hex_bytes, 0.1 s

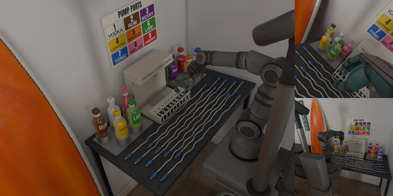R 83 754 985, -6 98 -17, -82 5 57, 23, tips 13 21 104, 20 57 105, 5 57 105. Base. Camera 1072, -7 62 78, 99 11 0

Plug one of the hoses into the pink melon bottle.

8D48D28FA7FA80F7CCB37800800800800800800800800800800800800
